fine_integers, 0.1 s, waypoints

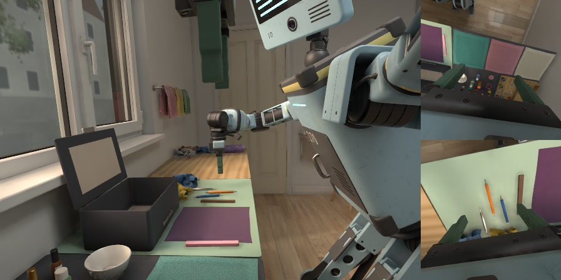R 437 -270 120, -1 -1 -100, -8 100 -1, 110. L 361 474 424, 0 0 -100, 0 100 0, 110. Base. Camera 332 792 389, 13 -98 -14, -99 -13 -5
43707,-27038,12030,1262,-31335,92,11000,36094,47375,42410,-3,31412,-2,11000,0,0,0

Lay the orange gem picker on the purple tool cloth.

43869,-27127,8819,1292,-31458,-47,8000,36102,47378,42410,-4,31413,-2,11000,34,-32,2
